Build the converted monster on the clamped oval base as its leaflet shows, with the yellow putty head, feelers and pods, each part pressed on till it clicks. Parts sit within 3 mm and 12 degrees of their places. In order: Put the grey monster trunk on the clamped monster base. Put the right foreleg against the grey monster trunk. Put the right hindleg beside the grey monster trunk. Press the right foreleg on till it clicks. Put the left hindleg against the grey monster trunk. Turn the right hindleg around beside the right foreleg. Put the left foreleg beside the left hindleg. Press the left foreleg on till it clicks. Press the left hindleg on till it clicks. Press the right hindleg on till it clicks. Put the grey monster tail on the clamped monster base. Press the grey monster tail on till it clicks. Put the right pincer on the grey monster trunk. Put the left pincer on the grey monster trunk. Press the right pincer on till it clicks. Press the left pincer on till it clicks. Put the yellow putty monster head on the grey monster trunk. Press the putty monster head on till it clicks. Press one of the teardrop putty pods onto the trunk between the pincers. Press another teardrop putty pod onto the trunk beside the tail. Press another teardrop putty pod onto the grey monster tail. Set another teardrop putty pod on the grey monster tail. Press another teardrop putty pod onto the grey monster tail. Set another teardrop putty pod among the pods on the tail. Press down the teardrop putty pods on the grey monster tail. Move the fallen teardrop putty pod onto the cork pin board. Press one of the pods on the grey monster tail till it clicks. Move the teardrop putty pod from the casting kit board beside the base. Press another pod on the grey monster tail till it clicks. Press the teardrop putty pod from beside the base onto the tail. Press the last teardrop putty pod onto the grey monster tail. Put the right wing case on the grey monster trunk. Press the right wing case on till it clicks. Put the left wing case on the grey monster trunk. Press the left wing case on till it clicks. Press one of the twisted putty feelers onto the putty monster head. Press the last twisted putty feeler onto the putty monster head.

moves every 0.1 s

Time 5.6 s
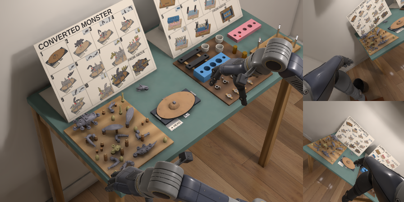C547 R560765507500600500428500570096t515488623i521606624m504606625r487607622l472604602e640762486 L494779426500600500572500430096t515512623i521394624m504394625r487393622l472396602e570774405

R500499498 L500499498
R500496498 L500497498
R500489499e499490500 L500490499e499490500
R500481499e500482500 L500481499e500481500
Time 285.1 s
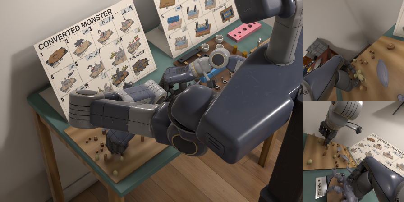C547 R516819553467594492406467497000t521544580i518546624m506543574r490540566l478539559e630791535 L477829503495600497582505557011t515471625i515435625m507456574r491460566l479461560e461742467

R499486499i498508502
R501482497501497500500
R503485495501493499500i500501500
R506491493500486499500i500499500
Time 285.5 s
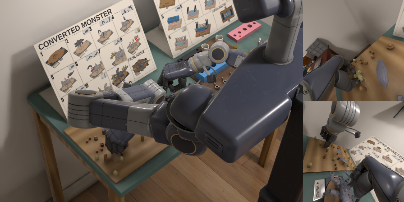C547 R516813552468595492406468493000t521544580i517549625m506543574r490540566l478539559e629790539 L476828503495600497582505557011t515471625i515435625m507456574r491460566l479461560e461742467

R509497491500479499500
R510500491500476500500
R509500491499477501500
R508499492499480501500
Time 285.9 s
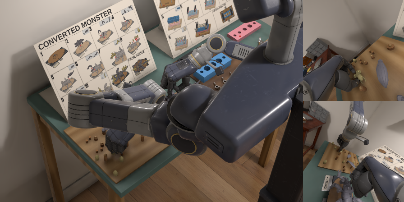C547 R520813548473595482413468462000t521544580i517548625m506543574r490540566l478539559e628784549 L476828503495600497582505557011t515471625i515435625m507456574r491460566l479461560e461742467

R506500493499485501500
R504506496500492500500
R502511498e498500501
R501512498e499501499
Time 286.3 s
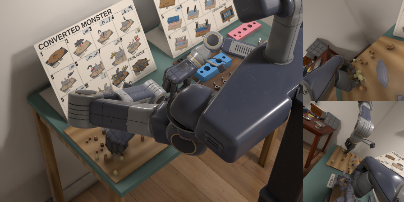C547 R522815547476594478420467450000t521544580i517548625m506543574r490540566l478539559e627783551 L476828503495600497582505557011t515471625i515435625m507456574r491460566l479461560e461742467

R500510499e499502498
R500508500i500499500e499502498
R500507499
R500507499
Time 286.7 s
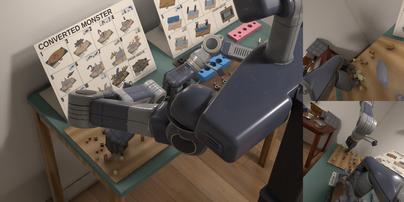C547 R522819547475594478419467451000t521544580i517547624m506543574r490540566l478539559e627784550 L476828503495600497582505557011t515471625i515435625m507456574r491460566l479461560e461742467

R501508499
R501511498
R501513498i500501500
R500513498
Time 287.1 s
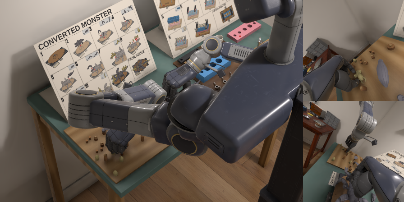C547 R522820547474594477420466451000t521544580i517547624m506543574r490540566l478539559e626785550 L477828503495600498582505557011t515471625i515435625m507456574r491460566l479461560e461742467

R499513498i500502501
R500513497
R501513496
R503513496i499503501
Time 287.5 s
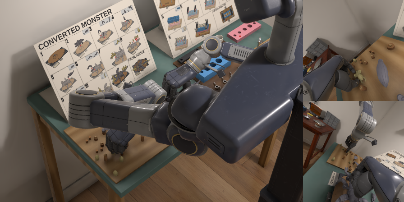C547 R521820547474594477420466451000t521544580i518547624m506543574r490540566l478539559e626785550 L477828503495600497582505557011t515471625i515435625m507456574r491460566l479461560e461742467

R503513497
R502513498
R500513499
hold
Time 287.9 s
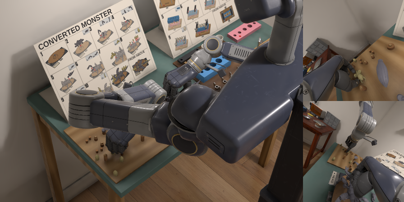C547 R522820547474594477420466451000t521544580i517549625m506543574r490540566l478539559e626785550 L477828503495600497582505557011t515471625i515435625m507456574r491460566l479461560e461742467

hold
hold
Lt500494500i500504500
hold
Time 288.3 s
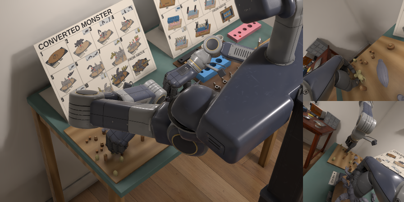C547 R522819547474594477420466451000t521544580i517548625m506543574r490540566l478539559e626785550 L477828503495600497582505557007t515469625i515437625m507456574r491460566l479461560e461742467

Li500505500
Lt500495500i501505500
Ri500500499 Lt500495500i501505500
Ri500500499 Lt500499500i500501500
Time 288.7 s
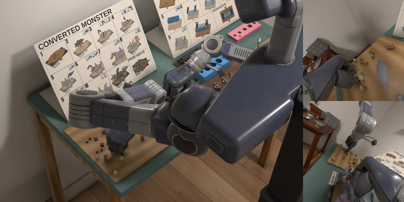C547 R522819547474594477420466451000t521544580i517549625m506543574r490540566l478539559e626785550 L477828503495600497582505557002t515465625i516440626m507456574r491460566l479461560e461742467

Lt500495498i500505498m500500499r500500499l500500499
Ri500499500 Lt501493497i501507497m500500497r500500497l500500497
R501510499
R501505498i500498500 Lt500491498i501508498m500500497r500500497l500500497
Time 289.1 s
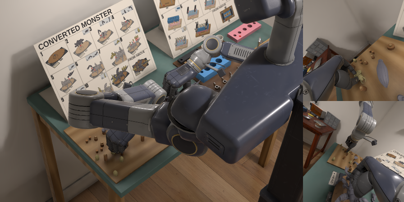C547 R522819547475594477420466451000t521544580i517549625m506543574r490540566l478539559e626785550 L476828503495600497582505557001t515464624i516441625m507456571r491460563l479460557e461742467

R500498497 L500498500m500500497r500500497l500500498
R500491497 L500495499m500500497l500500498
R501482497i500497499e502493508 L500491498m500500497r499500497l500499498
R502474498i500500501e502490511 L501486498
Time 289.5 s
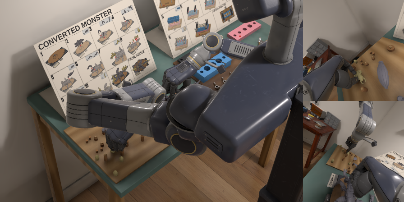C547 R522814547476594478419468451000t521544580i517546624m506543574r490540566l478539559e627783551 L476826503495600497582505557000t515464625i516441626m507456568r490460560l479460554e461741467

R508474505501503498500e505489511 L501478499t501492497m500500497r500499498l500499498
R518479517503507493500 L501468499e495480497
R528486528506512489500i500501500 L503466502500506499500e496477498
R536493535508515487500 L506469507499515499500m500500499r499499499e498478501
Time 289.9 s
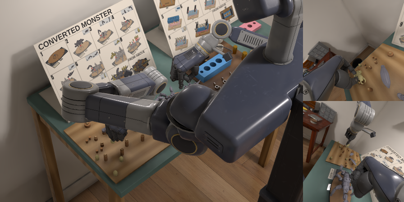C547 R531806556485598487410480460000t521544580i518546624m506543574r490540566l478539559e632777556 L477813504496600498585505552000t515464624i516441626m507456565r490459559l478459553e459733465

R537498536508515487500 L510479510499523499500e500481504
R533500532508514488500i500502501 L512490512499528499500e502483507
R525502524507511491500i500502501 L512498514499530499500e502486508
R515506514505507494500 L512501514499531499500e502489505
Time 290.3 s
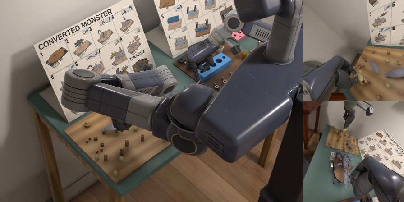C547 R544807570498600499403498477000t521544580i518547624m506543574r490540566l478539559e641771556 L482809510496600497599504512000t515464624i516441626m507456565r490459558l478459553e459725468

R507506507i499501500 L512500513499531498500e501489501
R503503502501501499500 L512500513499530498500e500486500
L511499513500530499500e500487498
L512500513500531499500e499487496
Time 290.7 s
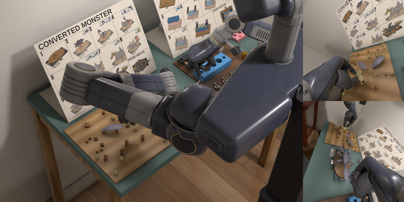C547 R546809571500600500402500479000t521544580i518545624m506543574r490540566l478539559e643771556 L487809516497600497594502466000t515464624i516441626m507456565r490459558l478459553e460720468

Ri500502501 L512500513500531498500t502492498r500499499e499486494
L512499513500530498500
L512500513499530498500
L512500514500530498500e499487492
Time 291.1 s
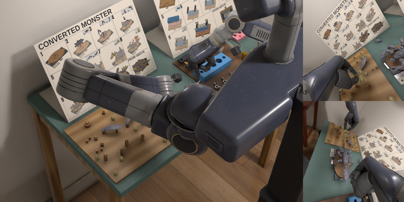C547 R546808571500600500402500479000t521544580i518547624m506543574r490540566l478539559e642771555 L492809522498600497568499427000t515464624i516441626m507456565r490458557l478459553e459714466

L511499513500530499500e500485493
L512499513500531499500e500486493
L512499514500531498500e501486495
L512499513500530498500e503486499
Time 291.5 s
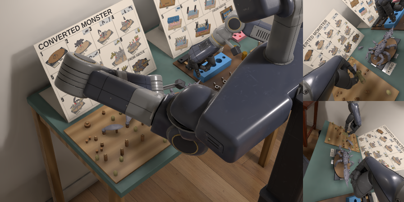C547 R546808571500600500402500479000t521544580i518547624m506543574r490540566l478539559e642771556 L498809529499600497528497404000t515464625i516441626m507456565r490458557l478459553e460708464

L511499513500530498500e502491499
L512500514500531498500e507486507
L512500514501531498500e518475521
L512499514500530498500
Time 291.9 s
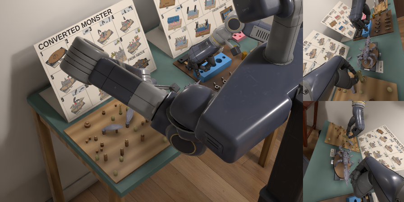C547 R546808571500600500402500479000t521544580i518547624m506543574r490540566l478539559e642771556 L502809534499600497487497401000t515464625i516441626m507456565r490458557l478459553e464700468

L510498512500525499500
L507498508501516499500
L505499503501510499500
L504499502500508499500e502502504
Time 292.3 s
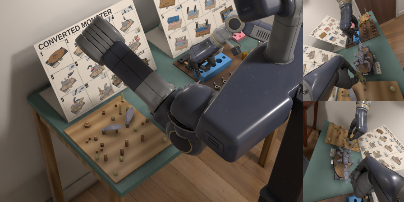C547 R546808571500600500402500479000t521544580i518547624m506543574r490540566l478539559e643771556 L505808539499600498459498409000t515464625i516441626m507456565r490458557l478459553e473693477

L503500502500508499500e499504502
L503500502499508499500
L503500502500508500500
L504499503500509500500
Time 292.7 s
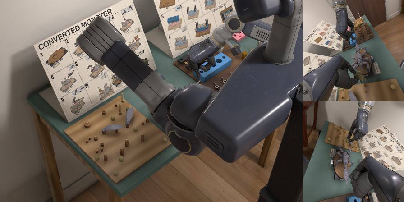C547 R546808571500600500402500479000t521544580i518547624m506543574r490540566l478539559e643771556 L507809540500600497448497414000t515464625i516441626m507456565r490458557l478459553e473694479

L507499507500516499500e498510505
L510499511501524499500e494518505
L509500511501526499500e494523506
L509501510500524499500e495524507
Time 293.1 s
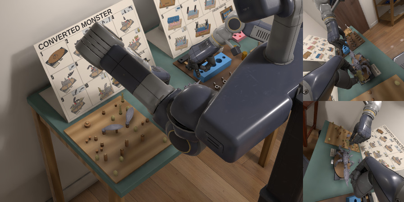C547 R546809571500600500402500479000t521544580i518547624m506543574r490540566l478539559e643771556 L510809545500600498423499437000t515464625i516441626m507456565r490458557l478459553e472700481

L506508506500517499500e495525506
L503516502500508500500e494527504
L502518500e494524501
L500514499e495520500
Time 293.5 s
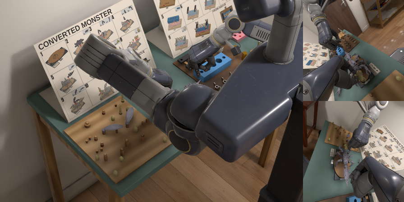C547 R546808571500600500402500479000t521544580i518547624m506543574r490540566l478539559e643771556 L512815546500600497416498446000t515464625i516441626m507456565r490458557l478459553e470711483

L500508499e497511499
L500503499e500504501
hold
hold
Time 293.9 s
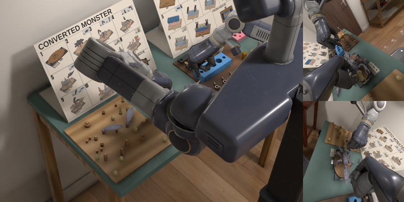C547 R546808571500600500402500479000t521544580i518547624m506543574r490540566l478539559e643771556 L512817546500600497416498446000t515464625i516441626m507456565r490458557l478459553e469713483

L500499499501500499500
L499499499501499498500
L499499498501499497500e493510493
L499499498501499498500e493511493
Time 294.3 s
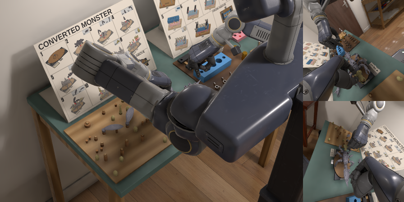C547 R546808571500600500402500479000t521544580i518547624m506543574r490540566l478539559e643771556 L512817546503600498416502445000t515464625i516441626m507456565r490458557l478459553e467715481

L499500499500498498500
L499500499500498498500
L499499499501499498500
L500499499501499498500
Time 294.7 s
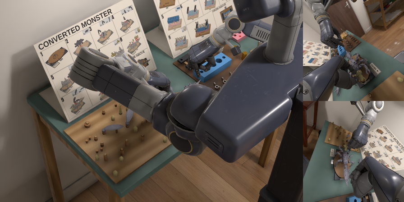C547 R546808571500600500402500479000t521544580i518547624m506543574r490540566l478539559e643771556 L511817547506600499418504443000t515464625i516441626m507456565r490458557l478459553e466717479

hold
hold
L499501498
L500502498
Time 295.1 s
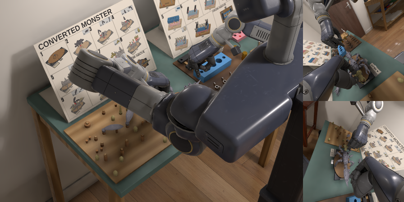C547 R546808571500600500402500479000t521544580i518547624m506543574r490540566l478539559e643771556 L511817546507600499418505443000t515464625i516441626m507456565r490458557l478459553e465718478

L500503499
L500503499
L501503499
L502502499
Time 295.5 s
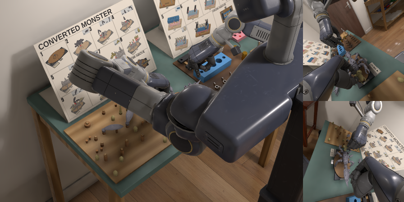C547 R546808571500600500402500479000t521544580i518547624m506543574r490540566l478539559e643771556 L511819547507600499418505443000t515464625i516441626m507456565r490458557l478459553e465719479

hold
hold
Lt501494498i501506498
Lt500498499i500502499
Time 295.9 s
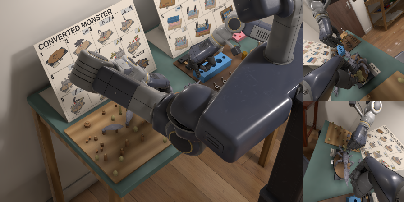C547 R546808571500600500402500479000t521544580i518547624m506543574r490540566l478539559e643771556 L511819547507600499418505443001t515464625i516441626m507456565r490458557l478459553e465720479

Lt500501500i500499500
Lt500502500i500498500
Lt500503500i499497500
Lt500504500i499496500
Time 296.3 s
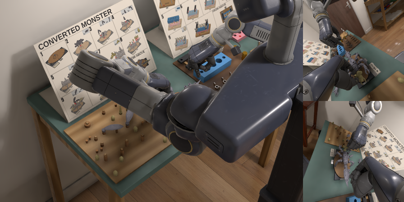C547 R546808571500600500402500479000t521544580i518547624m506543574r490540566l478539559e643771556 L511819547507600499418505443005t515467625i515439626m507456565r490458557l478459553e465720479

Lt500504500m500501503r500502503l500501502
Li500498500m500502504r501503504l500501504
Lt500501500m499500507r500501506l500501503
hold
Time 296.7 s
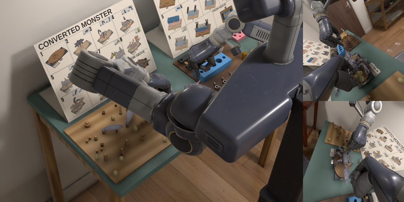C547 R546808571500600500402500479000t521544580i518547624m506543574r490540566l478539559e643771556 L511819547507600499418505443009t515470625i515436626m506457570r490460562l478460556e465720479

Lr500499503l501500502
Lm500500502r500500502
Lm500500502r500500502
L500496498l500500502
L500492498
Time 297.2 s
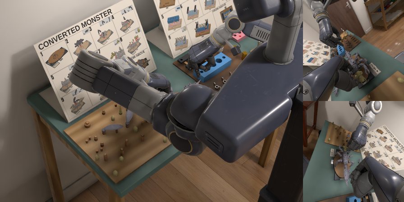C547 R546808571500600500402500479000t521544580i518547624m506543574r490540566l478539559e643771556 L511819547507600499418505443009t515470625i515436626m506457573r490460565l479460558e465719479

L500486499
R499498498 L500480497500499500500
R495495495499500501500 L502480487500494500500
R490492490499500503500 L504484473499488501500
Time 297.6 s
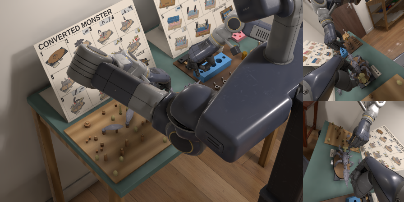C547 R545808570500600500402500479000t521544580i518547624m506543574r490540566l478539559e642771556 L512811545507600499420505440010t515470625i515436626m506456574r490460566l478460559e465712476

R481493482498500507500 L506491457499480503500
R472497475496500510500 L507496447499474504500
R465499469495500511500 L507499447498475503500
R460500466495500513500e481519490 L506501455499479503500
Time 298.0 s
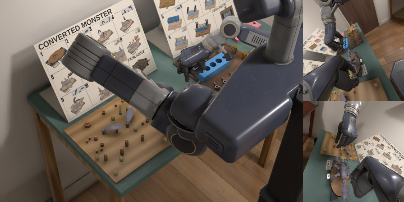C547 R533806560487599494403486479000t521544580i518547624m506543574r490540566l478539559e637777553 L514809524502600499445500416010t515470625i515436626m506456574r490460566l478460559e465697468

R459501466495500514500e481519488 L504504469499485502500
R463504469495500512500 L503506481499491501500
R475514479497500508500 L502505491500496501500
R489524490499500505500
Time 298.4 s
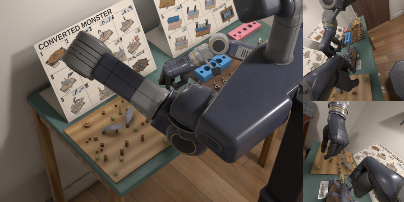C547 R517809548471595487407469481000t521544580i518547624m506543574r490540566l478539559e630785548 L515811515500600499459499409010t515470625i515436626m506456574r490460566l478460559e466696468

R497523496
R501516499
R501508500
hold
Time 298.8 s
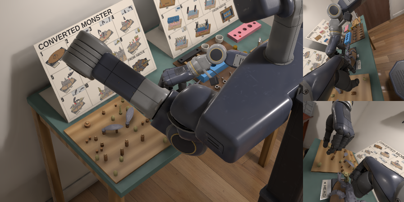C547 R516816547469594487408467481000t521544580i518547624m506543574r490540566l478539559e630788543 L516811515500600499459499409010t515470625i515436626m506456574r490460566l478460559e466696468

hold
R501499499
hold
Lt500504501i500494501m500500505
Lt500517502i500480502m499497520
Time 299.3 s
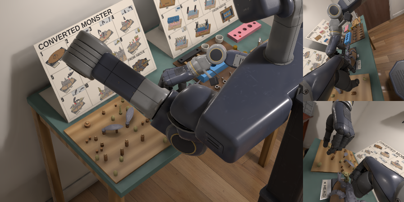C547 R516816547469594487408467481000t521544580i518547624m506543574r490540566l478539559e630788543 L516811515500600499459499409013t515472625i515432626m506457577r490460566l478460559e466696468

Lt500531501i502469501m498477542
Lt500535498i505468498m500445545
Lt500526496i505478496m500447529
Li506489497m502460508
